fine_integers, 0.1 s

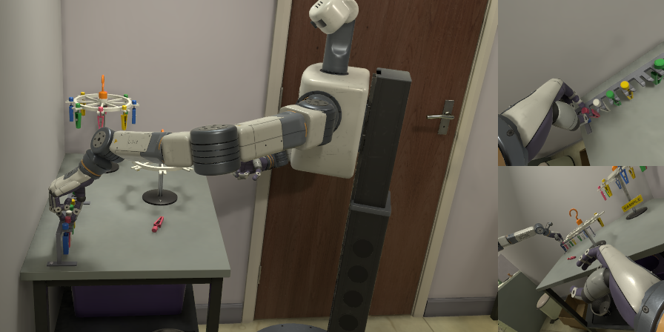R 292 -115 74, -15 97 -20, 97 19 18, 44, tips 15 17 124, 24 76 125, 7 76 126, -10 40 66, -21 39 60. L 627 430 107, 0 0 -100, -92 -39 0, 4, tips 15 -33 125, 16 -60 126, 6 -44 74, -10 -40 65, -22 -39 60. Base. Camera -23 1523 748, 17 -92 -36, -97 -22 10
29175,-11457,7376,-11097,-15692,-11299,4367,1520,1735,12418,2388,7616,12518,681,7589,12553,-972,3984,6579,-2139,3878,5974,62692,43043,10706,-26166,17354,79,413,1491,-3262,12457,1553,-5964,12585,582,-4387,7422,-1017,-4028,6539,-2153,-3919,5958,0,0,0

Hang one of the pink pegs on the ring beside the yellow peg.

29178,-11460,7376,-11098,-15691,-11298,4326,1527,1711,12416,2319,7594,12520,676,7664,12548,-977,4034,6595,-2120,3875,5983,62411,42936,10805,-26169,17356,84,0,1491,-4062,12257,1653,-5264,12385,582,-4381,7132,-1017,-4028,6256,-2068,-3920,5673,4,-9,1
